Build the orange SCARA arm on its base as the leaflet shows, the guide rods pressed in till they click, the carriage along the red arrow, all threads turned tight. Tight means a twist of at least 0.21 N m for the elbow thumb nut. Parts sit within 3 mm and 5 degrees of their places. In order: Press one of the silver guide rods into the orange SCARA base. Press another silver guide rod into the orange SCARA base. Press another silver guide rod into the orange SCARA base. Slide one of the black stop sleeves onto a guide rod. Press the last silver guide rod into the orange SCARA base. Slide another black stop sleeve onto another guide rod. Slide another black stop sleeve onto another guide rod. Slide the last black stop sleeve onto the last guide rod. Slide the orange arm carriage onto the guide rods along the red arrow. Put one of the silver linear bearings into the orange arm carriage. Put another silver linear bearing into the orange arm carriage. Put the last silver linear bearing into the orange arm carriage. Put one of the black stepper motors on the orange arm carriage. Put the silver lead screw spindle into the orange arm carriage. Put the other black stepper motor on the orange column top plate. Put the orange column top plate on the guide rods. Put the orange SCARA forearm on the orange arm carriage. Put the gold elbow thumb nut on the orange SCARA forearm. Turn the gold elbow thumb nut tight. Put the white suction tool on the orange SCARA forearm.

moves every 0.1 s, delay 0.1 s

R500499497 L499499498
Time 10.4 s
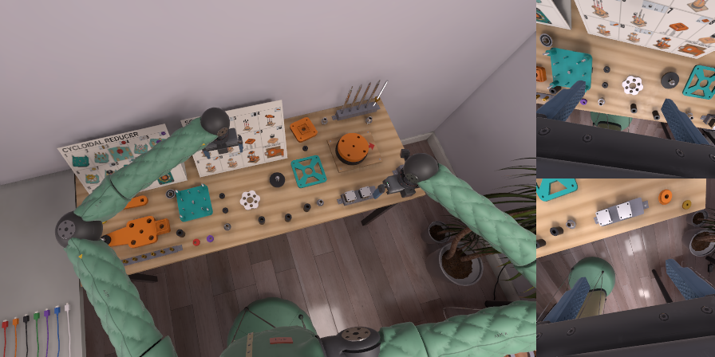C570 R605755332500600500598500521110e689706237 L458757371500600500598500522110e361719289

R500497497 L500497498
R500492497e499494505 L499492499e505496504
R500485498e499487505 L499485499e505489504
R500479498e499482506 L499479498e505483504
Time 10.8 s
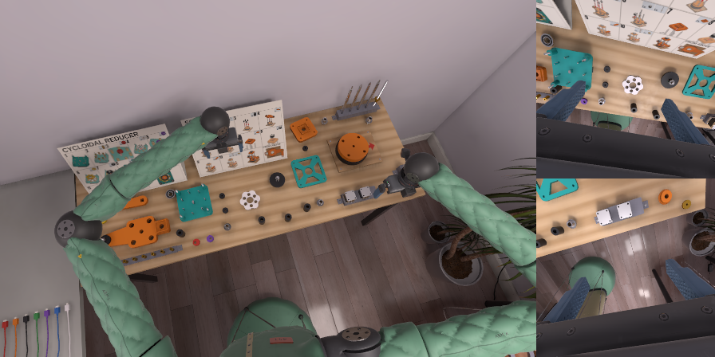C570 R605752332500600500598500522110e689703237 L458754371500600500598500522110e362716289

R500474497e499481506 L499475498e505481504
R501470497e499477505 L500470499e506478504
R501474497e499479505 L500474498e506479504
R500477498e499480506 L499476499e505480504
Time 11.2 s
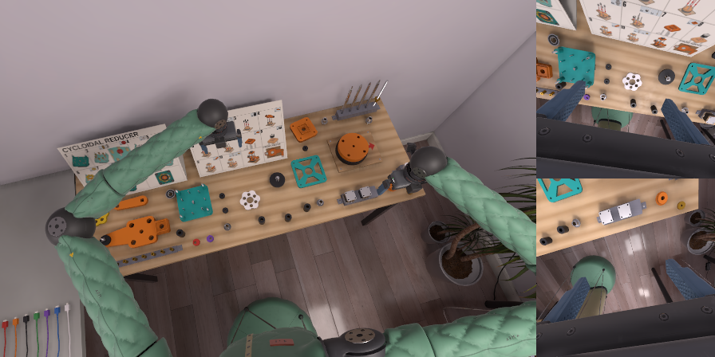C570 R605742332500600500598500522110e689694237 L458744370500600500598500522110e362706289

R500478498e499480506 L499478499e505482504
R500477498e499479505 L499478499e505482504
R500478497e499480505 L499479498e505482504
R500477497e499481505 L499477498e505481504
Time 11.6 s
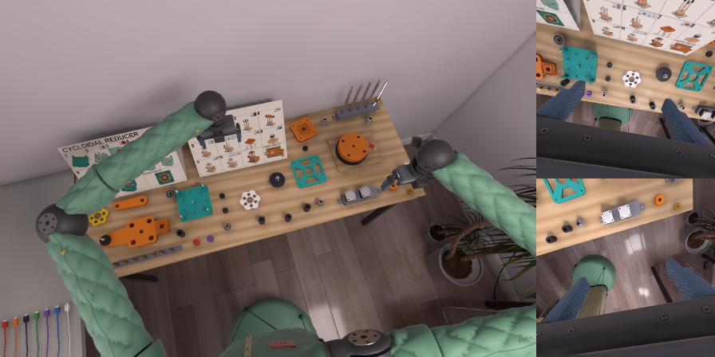C570 R605733332500600500598500522110e689685237 L458735371500600500598500522110e362698289

R500478497e499481505 L499478498e505482504
R501480497e499482506 L499479498e505484504
R501479497e499480506 L499479499e505482504
R500476498e499478506 L499476499e506479504
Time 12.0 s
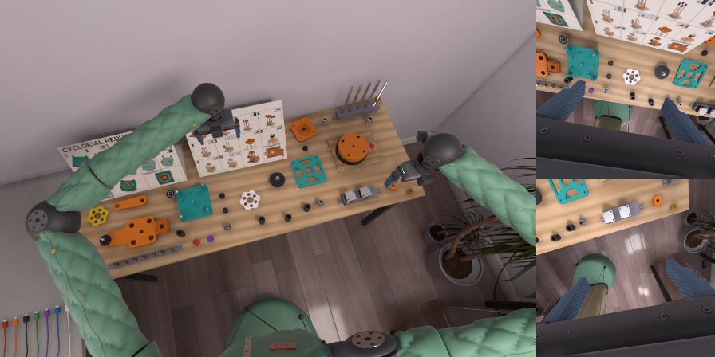C570 R605724332500600500598500522110e689676237 L458727371500600500598500522110e361689289

R500478497e499480506 L499478498e506482504
R500480497e499482506 L499480498e505484504
R500483497e499483506 L500484499e505485504
R500490497e499490506 L499490499e505491504
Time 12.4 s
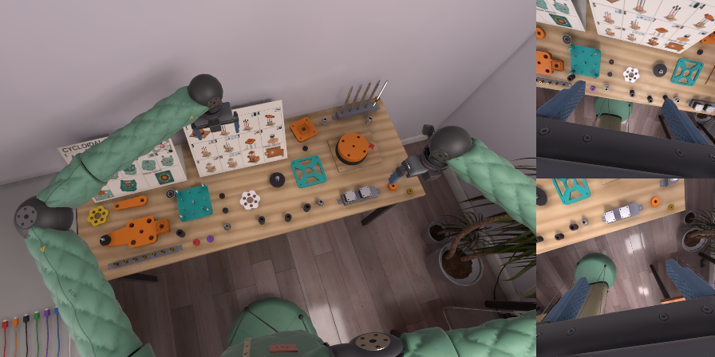C570 R605716332500600500598500522110e689668237 L458719371500600500598500522110e361681289

L499497498
hold
hold
hold
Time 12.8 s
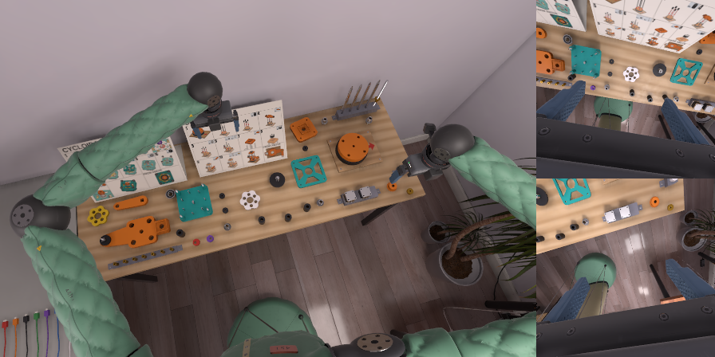C570 R605716332500600500598500522110e689667237 L458718371500600500598500522110e361680289

hold
B502498497
B506491489
B512481479
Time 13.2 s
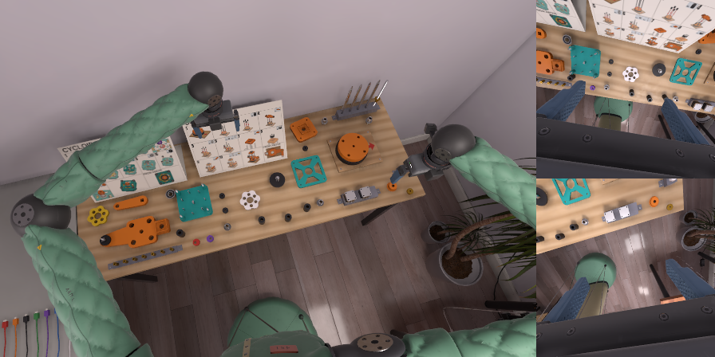C570 R607715331500600500598500520110e691667236 L460718372500600500598500520110e364680292

B518471468
B523464460
B527457452
B528454450
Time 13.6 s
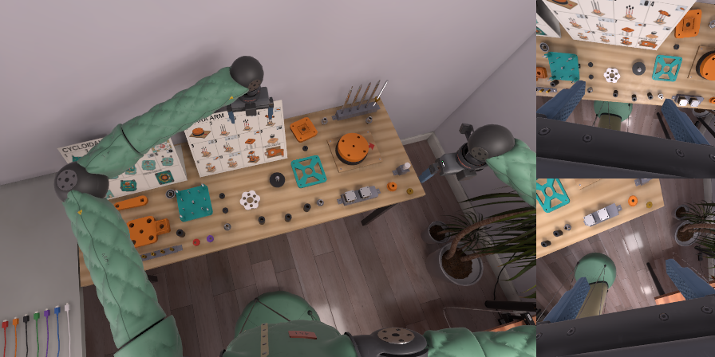C570 R637716331500600500600500509110e709667226 L496719388500600500600500509110e392680320

B527455450
B525458453
B522464459
B517472468
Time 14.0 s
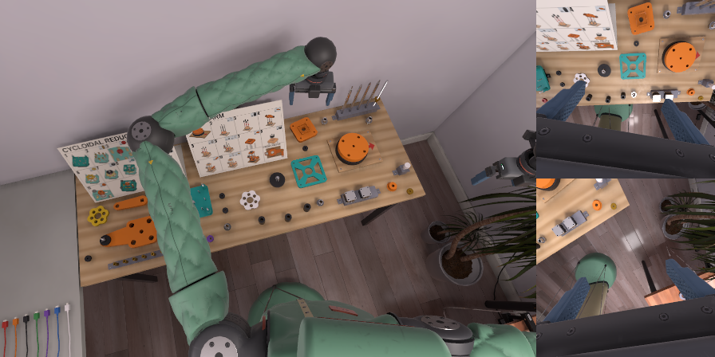C570 R675716324500600500600500494110e728666212 L544718401499600500600501494110e425680346

B512481478
hold
hold
hold
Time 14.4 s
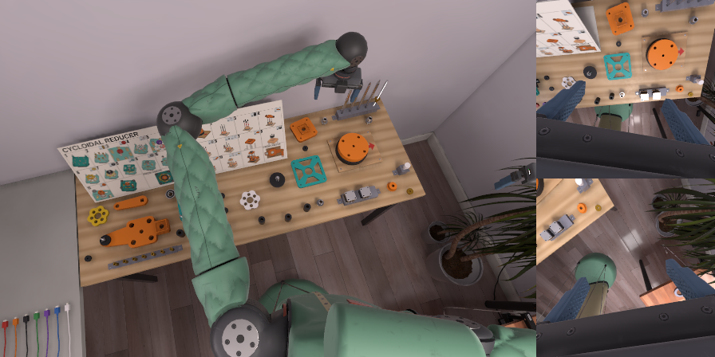C570 R681716323500600500600500492110e733666207 L552718403499600500600501492110e435680353

hold
hold
hold
L505495504 B500500500
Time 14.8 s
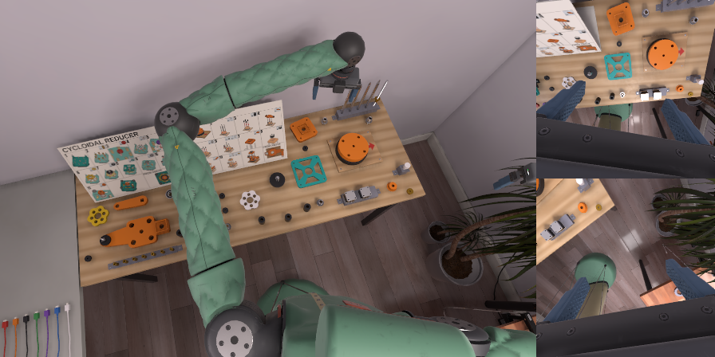C570 R681716323500600500600500492110e734667207 L552718403500600500600500492110e437680354

L507491510501500500500
L514498521503499499500
L522509531504498499460
L526519536504498500460
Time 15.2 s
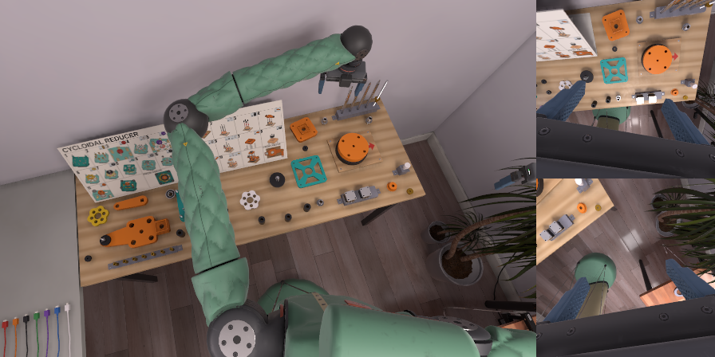C570 R681716323500600500600500492110e734667207 L559718412500600503600500493110e444680356

L529524537504499500460
L529527536505499500460
L529527536505498500460
L527527536506498499460
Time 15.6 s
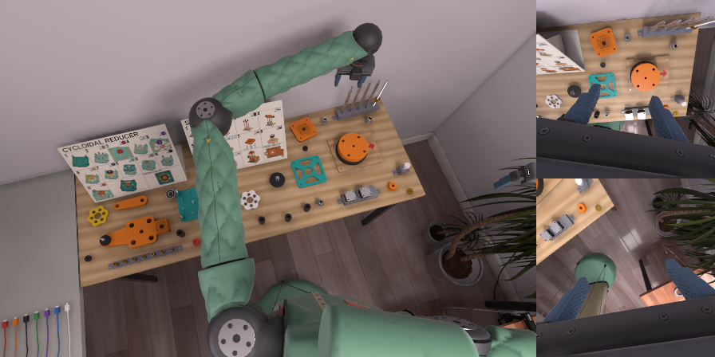C570 R682716323500600500600500492110e733667207 L571730428499600508600501495058e461684360

L526528535506499499470
L526530535506499500500
L526529534505498500500
L526530533505498499500
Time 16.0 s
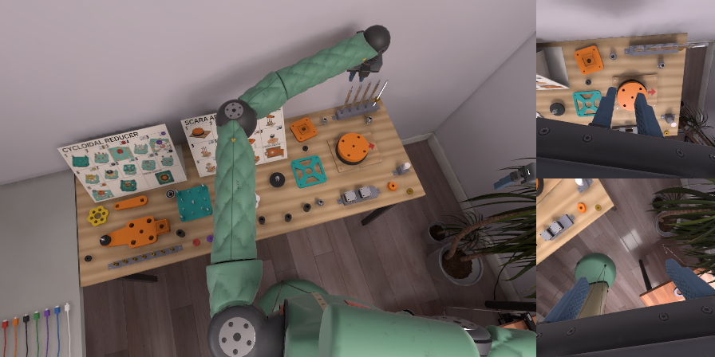C570 R681716323500600500600500492110e733666207 L583742443499599514600501498028e478690362

L526531533505499499500
L525533533505499500500
L523535531505499500500
L519537524504499500500
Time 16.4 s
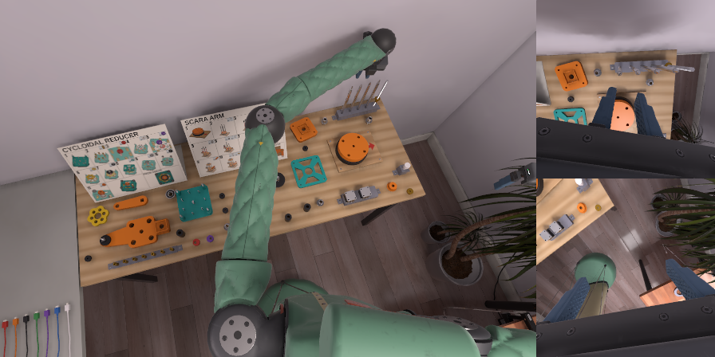C570 R681716323500600500600500492110e733666207 L594757457499598519600501499028e499697360

L514536518503499500500
L507530510
L501520503
L498509499
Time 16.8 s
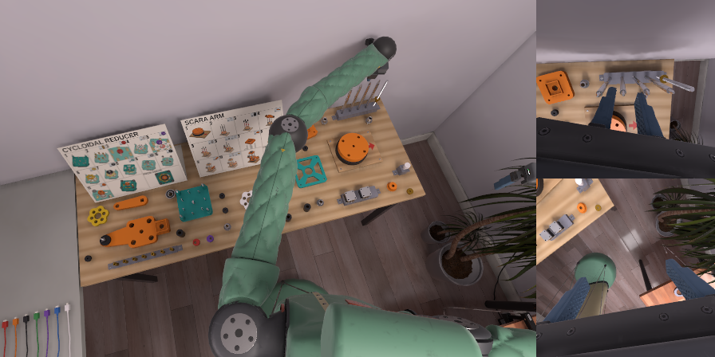C570 R682716323500600500600500492110e733666207 L598770463499598521600501500028e511704358

L497502498
hold
hold
hold
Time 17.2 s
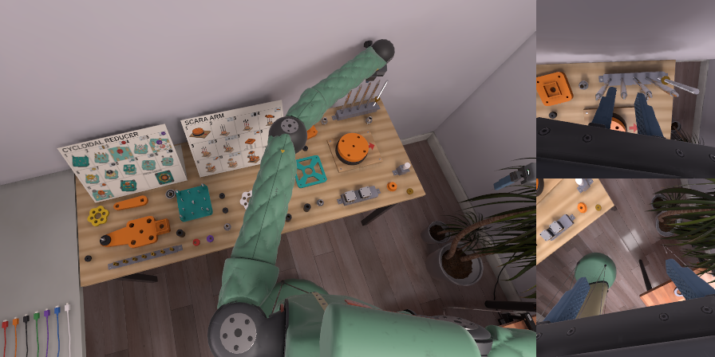C570 R681716323500600500600500492110e733666207 L598771463499598522600501500028e511704358

hold
L498497498
L498496497
hold
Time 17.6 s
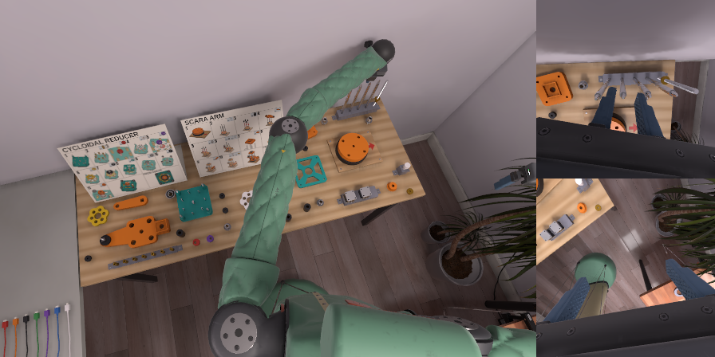C570 R681716323500600500600500492110e733666207 L598770463499598522600501500028e510704358

hold
L498498498
hold
L498501498
L497508498501500499500
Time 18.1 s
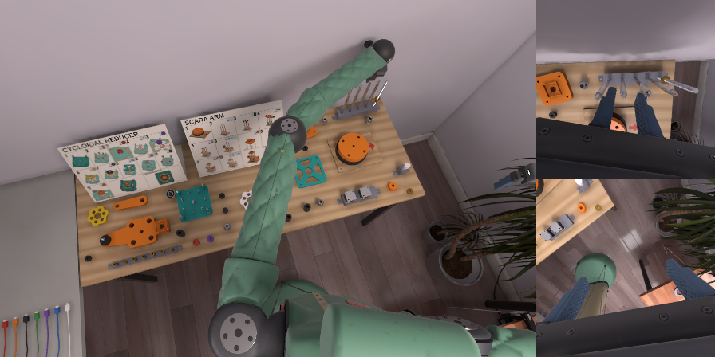C570 R681716323500600500600500492110e733666207 L598771463499598522600501500028e510704358

L497516498
L497523499
L499526498
L498526498
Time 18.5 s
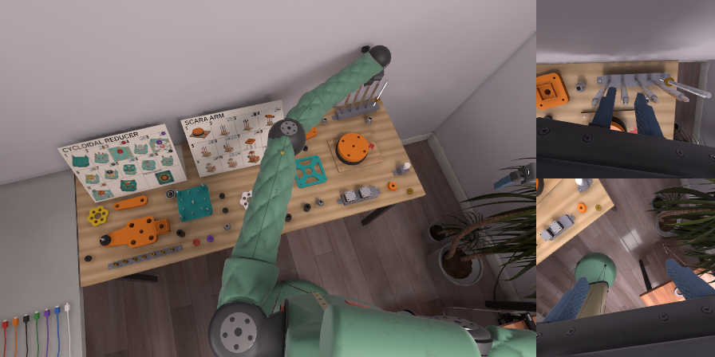C570 R681716323500600500600500492110e733666207 L598780463500597522600500500028e511709357

L498523497
L498519497
L498513498
L498509498
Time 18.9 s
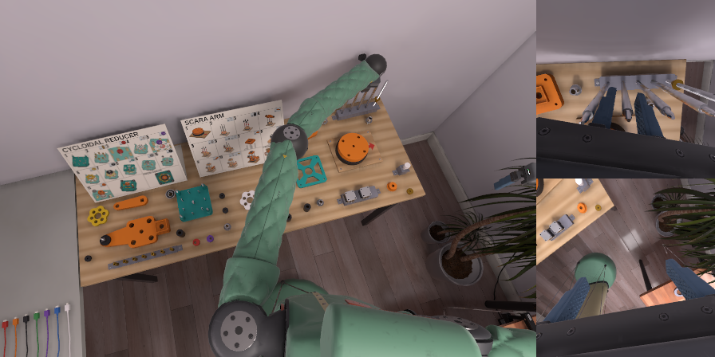C570 R681716323500600500600500492110e733666207 L598789463500597523600500500028e513714356

L498507497
hold
hold
L499497498500500500472
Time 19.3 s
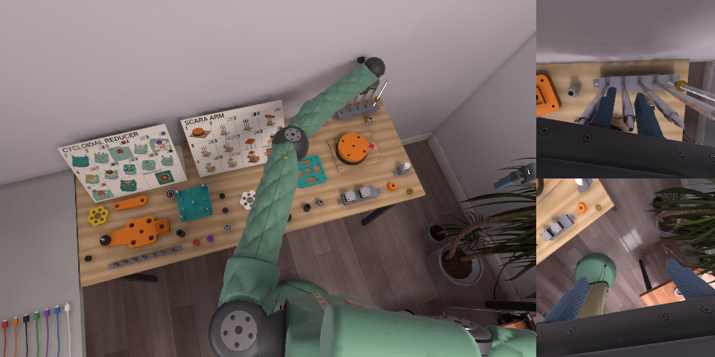C570 R681716323500600500600500492110e733666207 L598791463500597523600500500028e513715356

hold
hold
hold
hold
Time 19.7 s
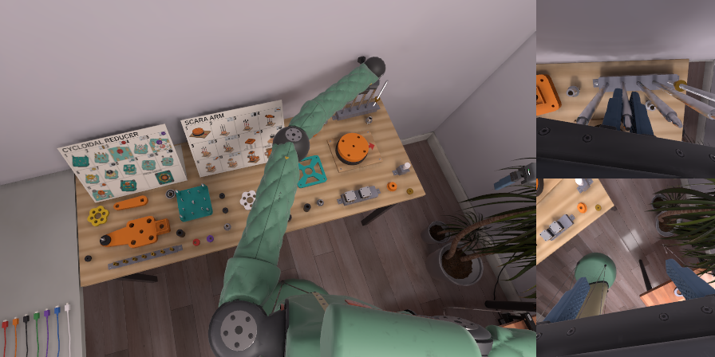C570 R681716323500600500600500492110e733666207 L598791463500597522600500500012e513715356

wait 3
L498489498
L498478498
L498466498
L498458497501500500500
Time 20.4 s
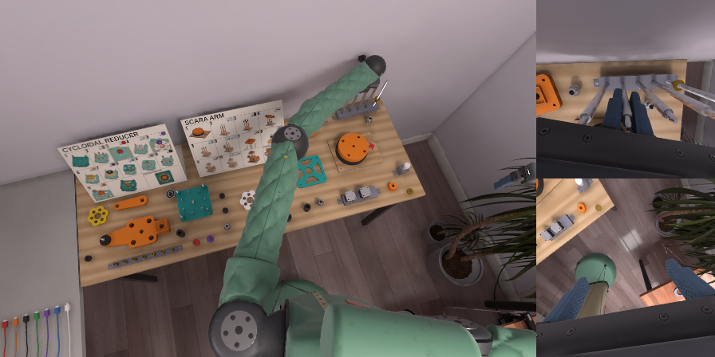C570 R681716323500600500600500492110e733666207 L598786463500597522600500500012e511712357

L499452494
L500452488
L504463472
L506478455
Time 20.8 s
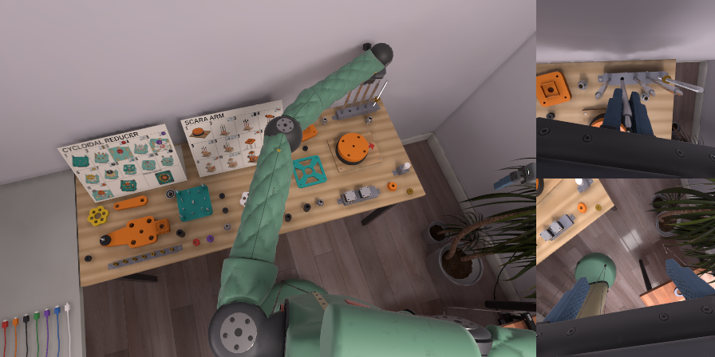C570 R681716323500600500600500492110e733666207 L598767458500597523600500500012e503702360

L507491445
L507494444
L508498444
L508500444
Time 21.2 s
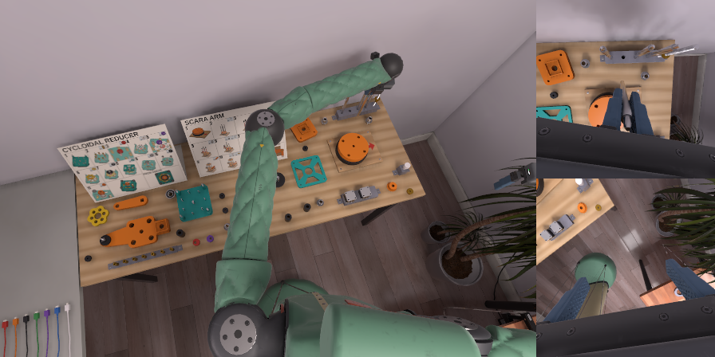C570 R681716323500600500600500492110e733666207 L601764438500597524600500500012e490699361

L508502443
L507503445
L507506446
L506509453e502514499
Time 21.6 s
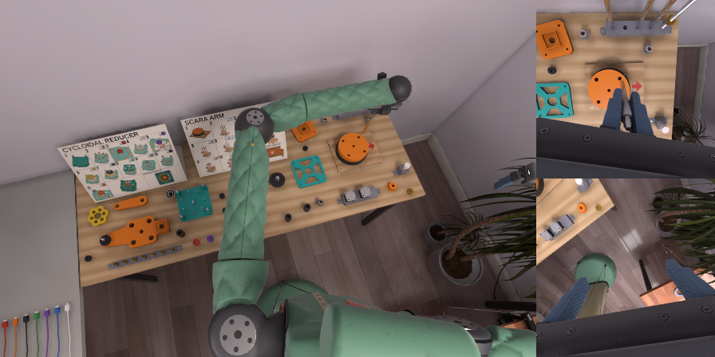C570 R681716323500600500600500492110e733666207 L605766415500597524600500500012e484699362

L504512468e506516499
L502513482e508513499
L500507493
hold
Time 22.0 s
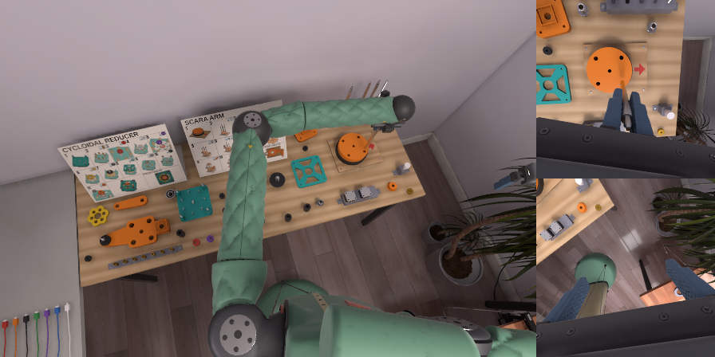C570 R681716323500600500600500492110e733667207 L607771404500597523600500500012e484702361

hold
L499498498
hold
L500500498
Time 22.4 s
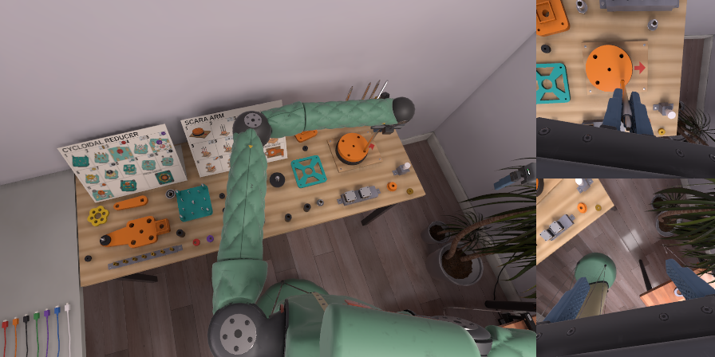C570 R681716323500600500600500492110e733667207 L607772404500597523600500500012e484702362

L500502498
L500504498
L499504498
L499504498
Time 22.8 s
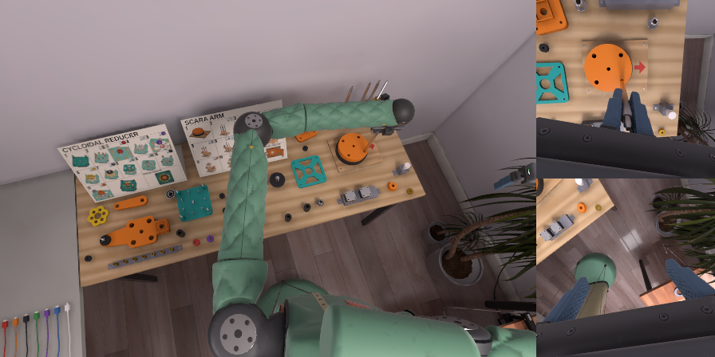C570 R681716323500600500600500492110e733667207 L607774403500597523600500500012e484704361

L499503499
L499503499
L498503499
L498503499
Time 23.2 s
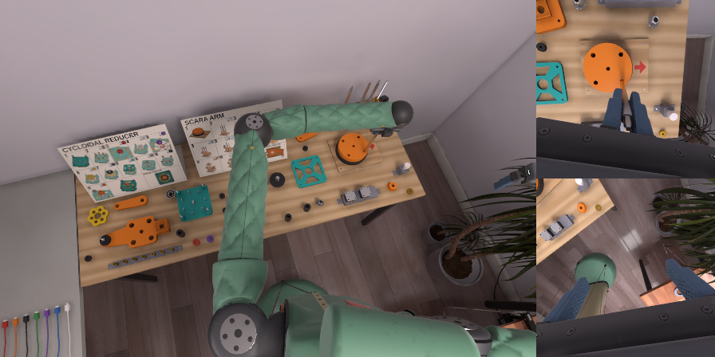C570 R681716323500600500600500492110e733667207 L607776403500597523600500500012e484705361

L499503499
L499504498
L499504498
L499504498
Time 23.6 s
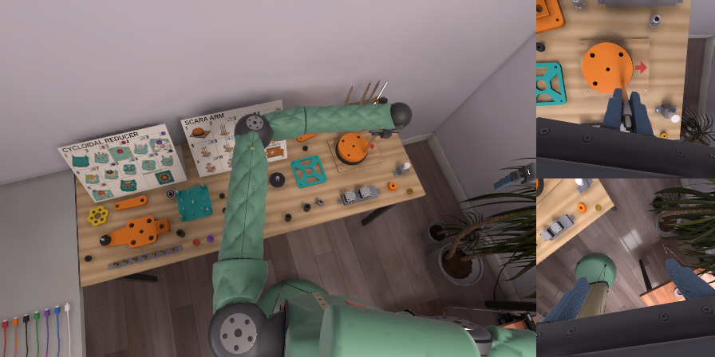C570 R681716323500600500600500492110e733667207 L607779403500597523600500500012e484706361

L499503499
L499504499
L499504498
L499504498
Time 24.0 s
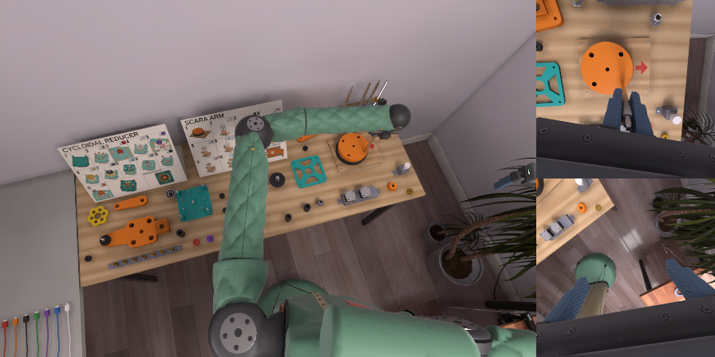C570 R681716323500600500600500492110e733667207 L607781403500597523600500500012e485707361

L499503498
L498504499
L498506499
L498508499
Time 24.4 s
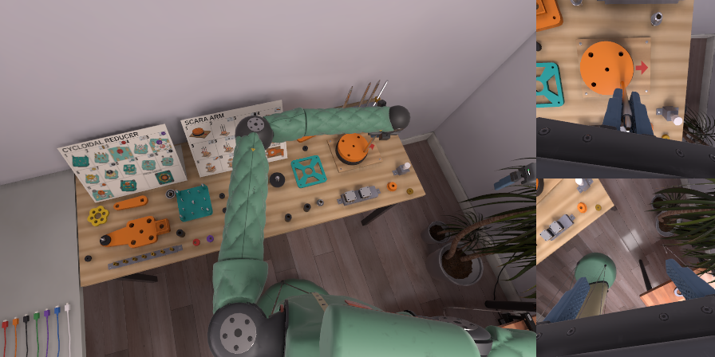C570 R681716322500600500600500492110e733666207 L607782403500597524600500500012e485708361

L499510499
L499507499
R500499499 L499498499
hold
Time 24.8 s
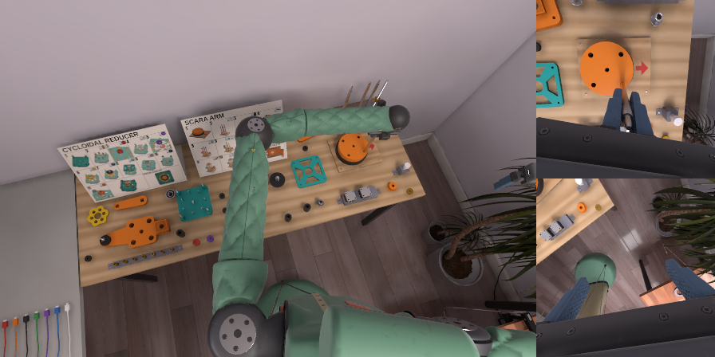C570 R681716323500600500600500492110e733667208 L607782404500597523600500500012e485708361

hold
hold
hold
hold
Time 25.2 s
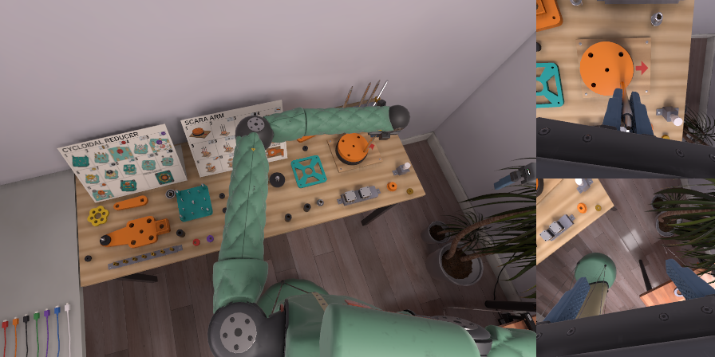C570 R681716323500600500600500492110e733667207 L607782403500597523600500500012e485708361

L499499498500500500516
hold
hold
hold
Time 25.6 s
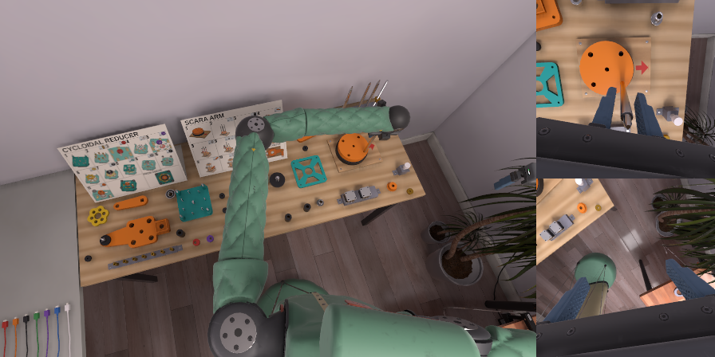C570 R682716323500600500600500492110e733667207 L608782403500597523600500500028e485708361

L499497499
L499490499
L499480499
L498468499
L498459499
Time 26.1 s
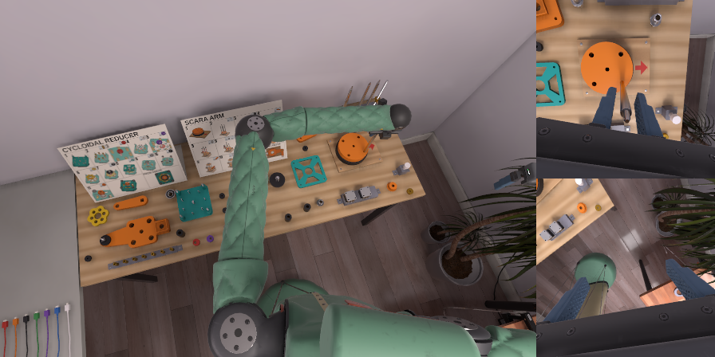C570 R682716323500600500600500492110e733667207 L607777403500597523600500500028e484704361

L498453501
L497454505499499500500
L491466521497497500500
R499499498 L485481538495496500500
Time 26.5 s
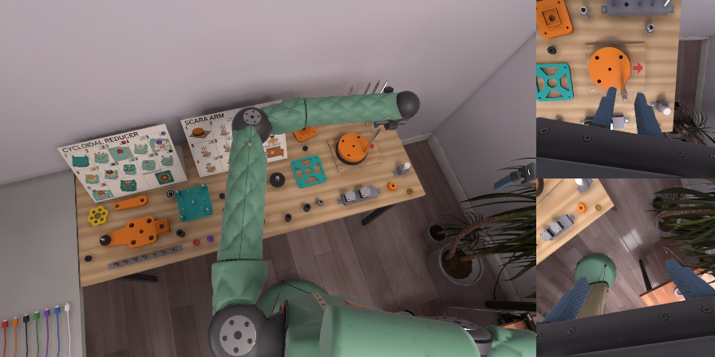C570 R681716323500600500600500492110e733667207 L607759405500597522600500501028e483695362

L481493548494494499500
L480499551494493499500
L480502549494493499500
L480502549494492499500
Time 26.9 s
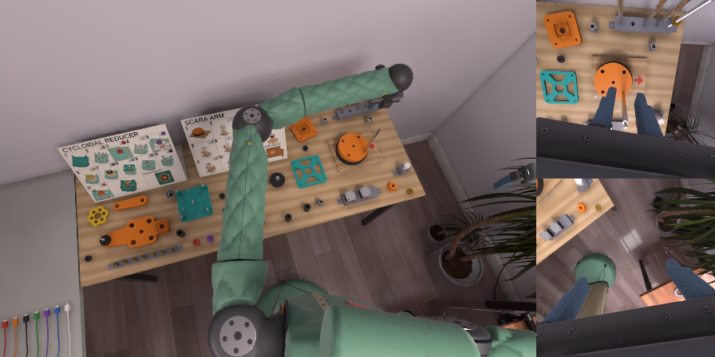C570 R681716323500600500600500492110e733667207 L599757428499599512599500511028e486697362

L481504549494492499500
L482507546494493499500
L483510541495494499500
L486512535497495499500
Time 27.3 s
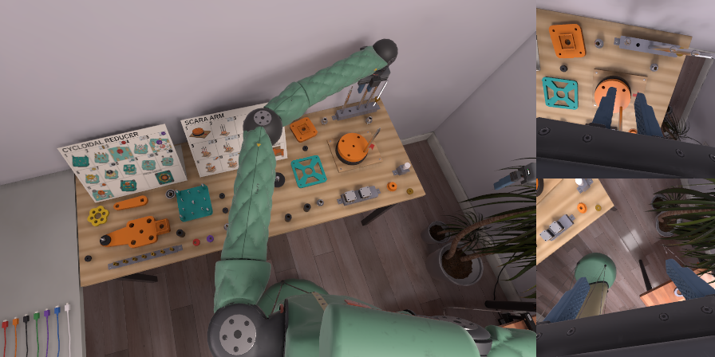C570 R681716323500600500600500492110e733667207 L592760446499600503598500521028e496700361

L489514526498497500500
L491515518499498500500
L493516510
L496515504
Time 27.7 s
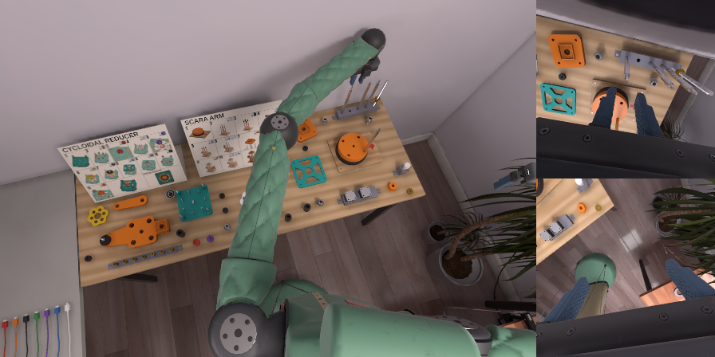C570 R681716323500600500600500492110e733667207 L588767457500600499597500525028e506703359

L497509500
hold
hold
hold
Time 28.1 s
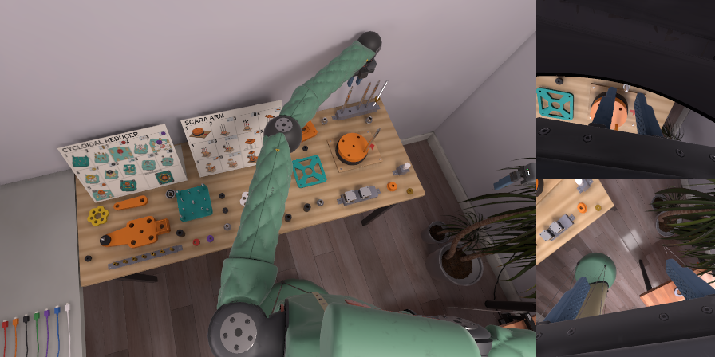C570 R681716323500600500600500492110e733667207 L588770458500600500597500525028e507705359

L498506498500499500500
L498514498
L498522498
L499525498
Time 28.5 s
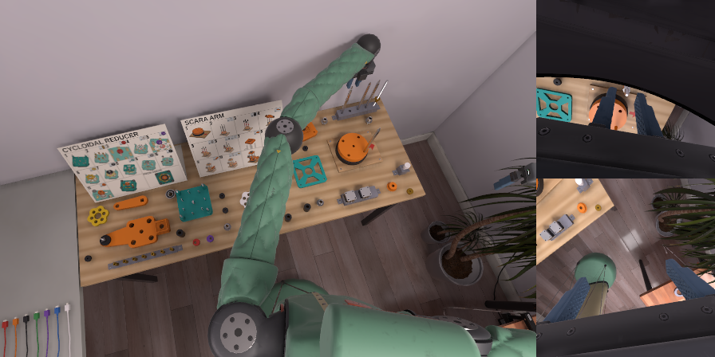C570 R681716323500600500600500492110e733667207 L587776458500600499597500526028e508708358

L499526497
L498524497
L497521497
L498516497
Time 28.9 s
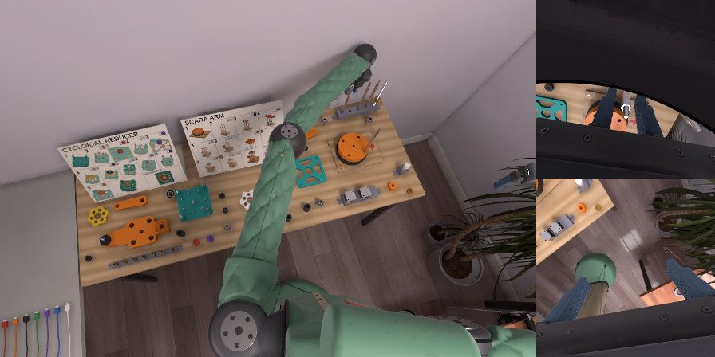C570 R681716323500600500600500492110e733667207 L588787458500600499597500526028e511713357

L498511497
L498508496
L498504496
hold
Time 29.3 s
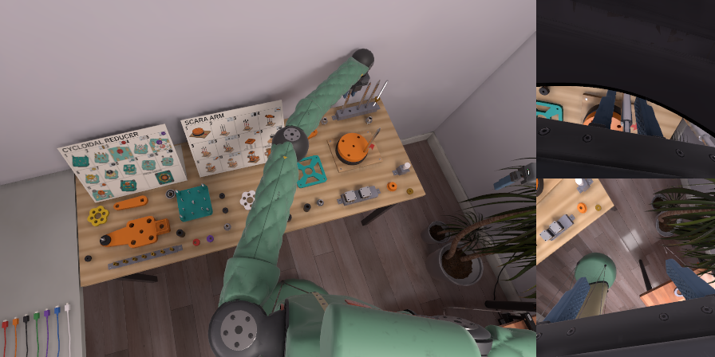C570 R681716323500600500600500492110e733667207 L588792458500600499597500526028e513716356

hold
L497497497500500500472
hold
hold
hold
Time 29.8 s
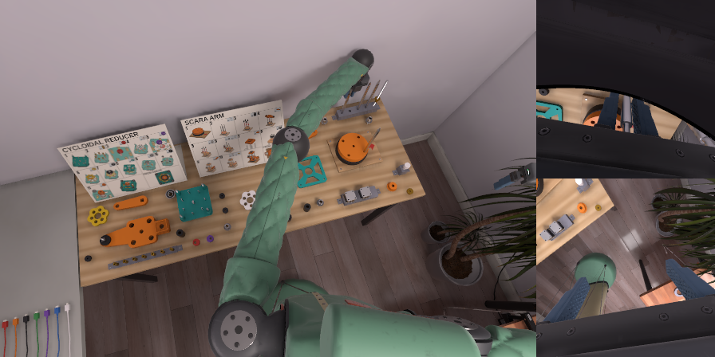C570 R681716323500600500600500492110e733667207 L588792458500600499597500526012e514716356

hold
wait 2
L498488496
L498477496
L498464496
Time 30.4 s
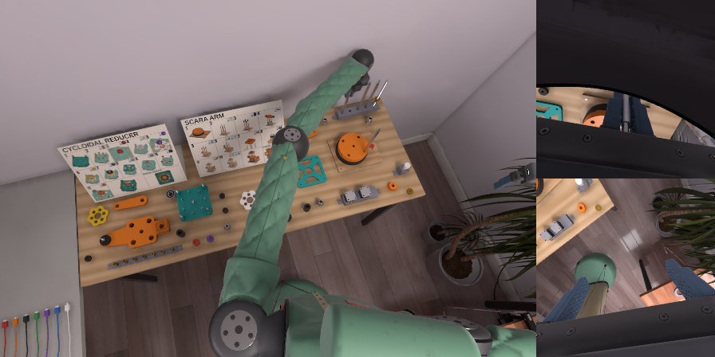C570 R681716323500600500600500492110e733667207 L588789458500600500597500526012e511714357

L498459493
L498465481
L500475467
L499481458
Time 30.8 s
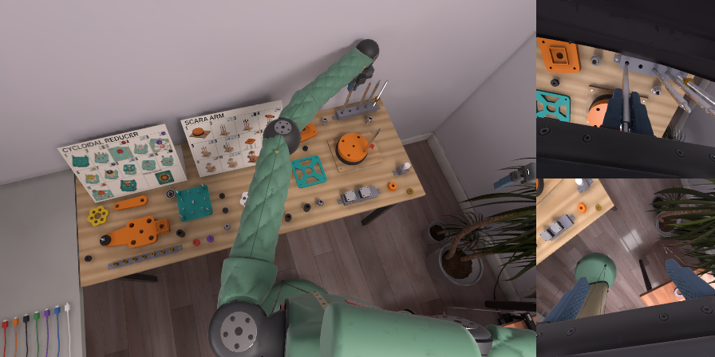C570 R681716323500600500600500492110e733667207 L588776453500600500597501526012e498707360

L500484451500500499500
L500488444
L500490442
L500491440
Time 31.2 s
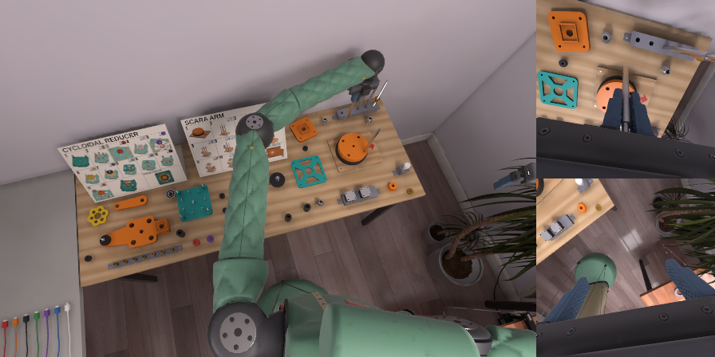C570 R681716323500600500600500492110e733667207 L588770433500600501597500526012e480705361

L500492440
L500494441e485506499
L501498443e490508499
L500503451e495511499
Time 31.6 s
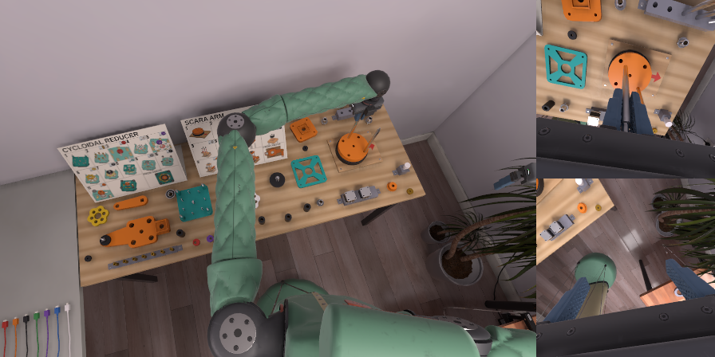C570 R681716323500600500600500492110e733667207 L588768409500600501597500526012e469705361

L500508467e500511499
L499510484
L499507493
hold
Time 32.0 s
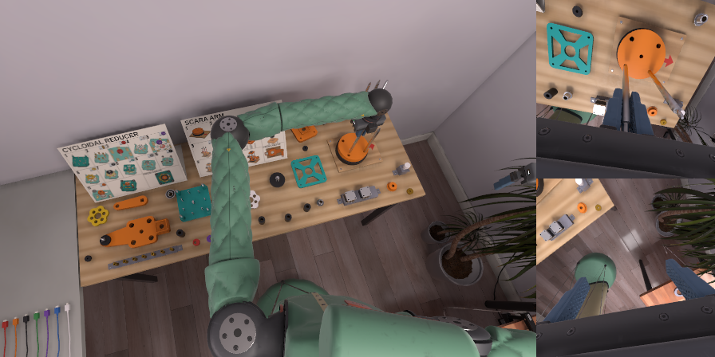C570 R681716323500600500600500492110e734667207 L589772397500600500597500526012e467708360

L499497499
hold
hold
hold
